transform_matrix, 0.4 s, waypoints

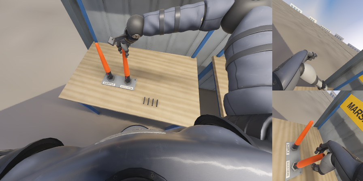R 566 -2 336, 0 -1 -100, 89 46 0, 33, tips 15 23 124, 24 71 126, 6 70 125, -10 40 66, -21 39 59. L 423 455 610, 93 -15 -34, -17 -98 -3, 96, tips 15 12 123, 21 -106 124, 4 -106 125, -13 -107 122, -28 -104 102. Base. Head -8 64. Camera 112 -9 748, 44 -6 -90, -14 -99 0
right matrix: -0.459 0.889 0.004 0.566 0.889 0.459 -0.009 -0.002 -0.010 0.000 -1.000 0.336; gripper: 0.033; thumb: 0.015 0.023 0.124; index: 0.024 0.071 0.126; middle: 0.006 0.070 0.125; ring: -0.010 0.040 0.066; little: -0.021 0.039 0.059
left matrix: 0.335 -0.174 0.926 0.423 -0.087 -0.984 -0.154 0.455 0.938 -0.029 -0.345 0.610; gripper: 0.096; thumb: 0.015 0.012 0.123; index: 0.021 -0.106 0.124; middle: 0.004 -0.106 0.125; ring: -0.013 -0.107 0.122; little: -0.028 -0.104 0.102
base: 0.000 0.000 0.000
head: -0.140 1.111

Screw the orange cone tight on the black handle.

right matrix: -0.883 0.470 0.002 0.568 0.470 0.883 -0.004 -0.002 -0.003 -0.003 -1.000 0.336; gripper: 0.028; thumb: 0.015 0.025 0.124; index: 0.024 0.068 0.126; middle: 0.006 0.068 0.125; little: -0.022 0.039 0.059
left matrix: 0.335 -0.173 0.926 0.423 -0.086 -0.984 -0.153 0.455 0.938 -0.028 -0.345 0.610
